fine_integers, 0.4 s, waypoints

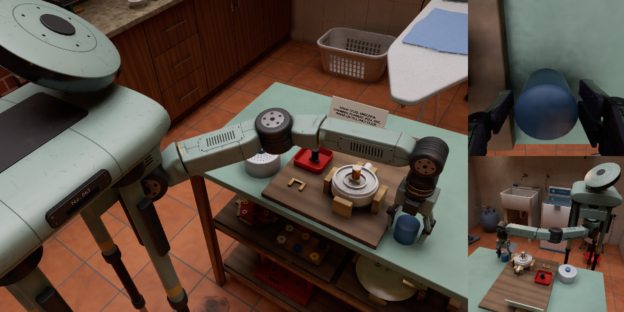R 532 -605 860, 0 0 -100, -4 -100 0, 72. Camera -187 -663 1696, 58 49 -66, 57 -81 -10
53200,-60544,85957,-31406,695,15,7195

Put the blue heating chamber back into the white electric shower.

53216,-60556,86036,-31403,696,18,4090
